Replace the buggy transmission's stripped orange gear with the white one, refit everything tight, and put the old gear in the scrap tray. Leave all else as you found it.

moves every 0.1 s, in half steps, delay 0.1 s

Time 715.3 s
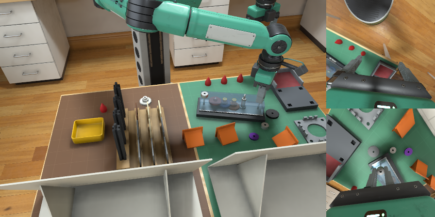C544 R576655416500600500458500409021e485582430 L586637481500600500590500543110e650594548

R498498502500384500500
R498498502500384502500
R498498502500382502500
R498498502500382500500e504510500
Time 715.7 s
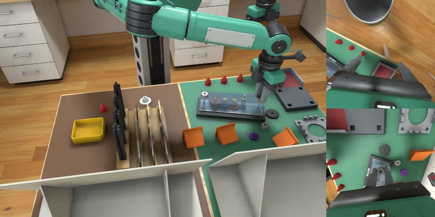C544 R576655416500600499539499408021e484585429 L586637481500600500590500543110e650594548

R498498502500382500500
R498498502500384500500
R498498502502384500500
R498498502502382500500
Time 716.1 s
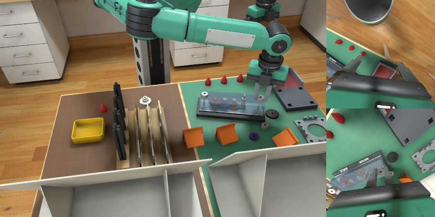C544 R576655416500600499595499467021e484586428 L586637481500600500590500543110e650594548

R498498502500382500500
R498498502500384500500
R498498502500384502500
R498498502500392502500
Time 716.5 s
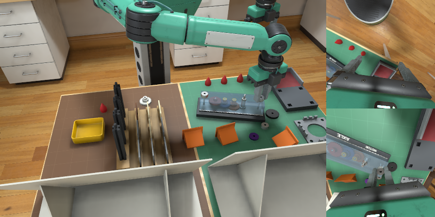C544 R576654416501600500587500549021e483589428 L586637481500600500590500543110e650594548

R498498502500430500500
R498498502500472500500
hold
hold
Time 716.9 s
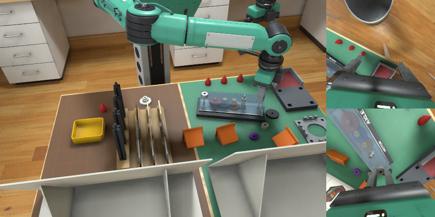C544 R576654416500600500551500586021e483590428 L586637481500600500590500543110e650594548

R498498502500506500527
R498498502500518500500
R498498502500556500500e504492504
R498498502500592500500
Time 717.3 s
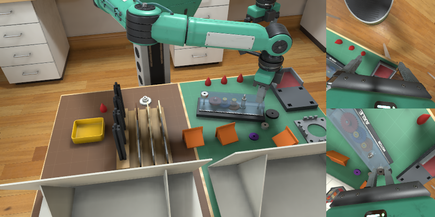C544 R576654416500600500556500583021e483590428 L586637481500600500590500543110e650594548

R498498502500612500500
R498498502500616498500
R496498500498616500500
R496498500500616500500
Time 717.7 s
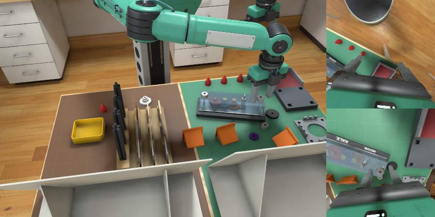C544 R576655416500600500597500524048e484588428 L586637481500600500590500543110e650594548

R498498500500616498500
R498498500500616498500
R498498500500616500500e506488506
R498498502500616500500
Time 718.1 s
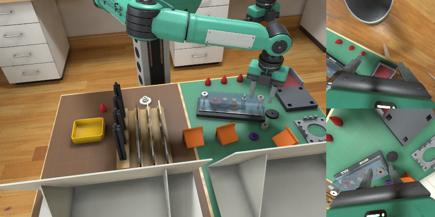C544 R576655416500600500583500444048e484587428 L586637481500600500590500543110e650594548

R498496502498616500500
R496498502500616500500
R496498500500618498500
R496498500500616498500
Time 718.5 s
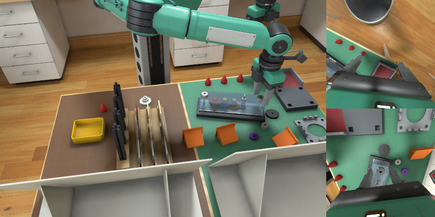C544 R576655416500600500514500401048e485584429 L586637481500600500590500543110e650594548

R498496500498616500500
R498496502500616500500
R498498502500616500500e510486508
R496498500500616500500
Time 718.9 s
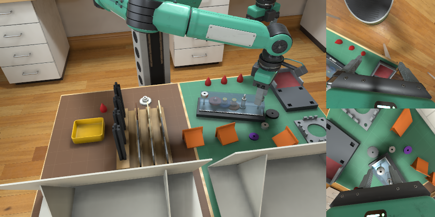C544 R576654416500600500436500423048e485581430 L586637481500600500590500543110e650594548

R498496500498616500500
R498498502500616498500
R498498502500618498500
R496498500500616500500
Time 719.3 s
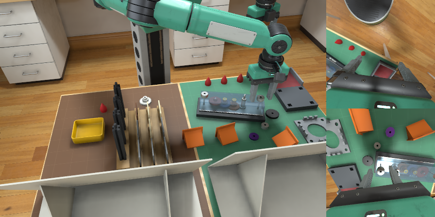C544 R576655416500600500400500496048e486578431 L586637481500600500590500543110e650594548

R498498502500616500500
R498498502500616500500
R496498502500618500500e514482512
R498496500500608500460
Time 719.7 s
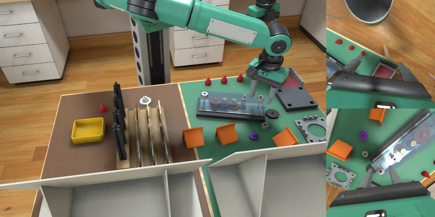C544 R576655416500600500430500572048e487575432 L586637481500600500590500543110e650594548

R498496500500564500460
R498498500500510500460
R496500502500450500475
R496500500500408500500
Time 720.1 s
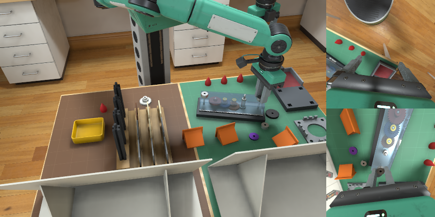C544 R576654416500600500470500596023e488572434 L586637481500600500590500543110e650594548

R496500500500388500500
R496500500500382500500
R496500500500382500500
R498500500500382500500
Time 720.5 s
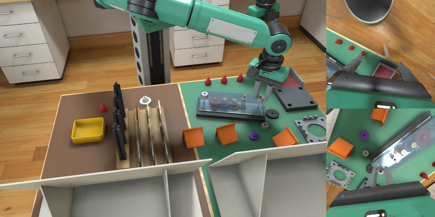C544 R576654416500600500415500552023e487575432 L586637481500600500590500543110e650594548

R498500500500382500500
R498500500500382500500
R498500500500382500500
R498500500500382500500e504514498
